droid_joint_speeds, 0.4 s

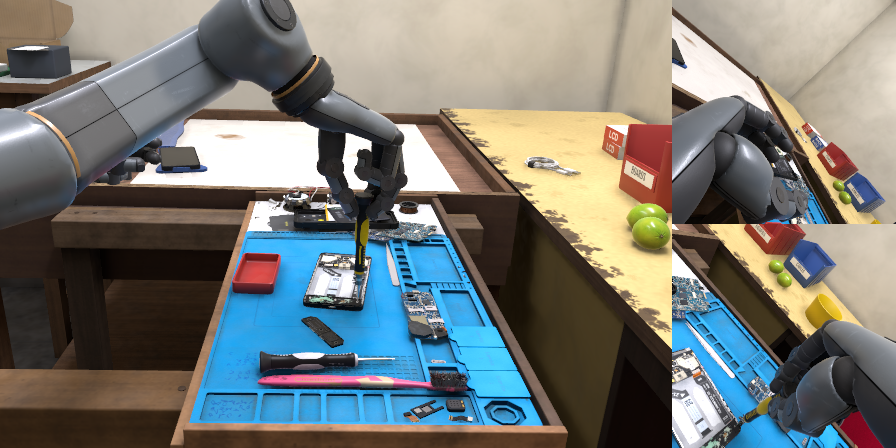R joints 57 36 -43 80 31 -76 50, 747 -164 128, 7 -4 -100, 99 -12 8, 4, tips 17 35 123, 24 55 125, 6 55 124, -14 43 56. L joints 122 13 -128 115 -143 99 61, 539 25 150, 89 -45 -6, -46 -89 -5, 42, tips 17 -17 124, 26 -76 124, 6 -75 124, -13 -41 66. Torso joints 496. Camera 451 -746 353, 39 85 -36, 91 -40 3

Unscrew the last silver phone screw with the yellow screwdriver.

[0.10, 0.18, 0.24, -0.34, 1.59, 0.42, -2.52, 1.00, 0.000, 0.000, 0.000, 0.000, 0.000, 0.000, 0.000, 0.000, 0.000, 0.000, 0.000, 0.000, 0.00, 0.00, 0.00, 0.00, 0.00, 0.00, 0.00, 0.56, 0.000, 0.000, 0.000, 0.000, 0.000, 0.000, 0.000, 0.000, 0.000, 0.000, 0.000, 0.000, 0.000]
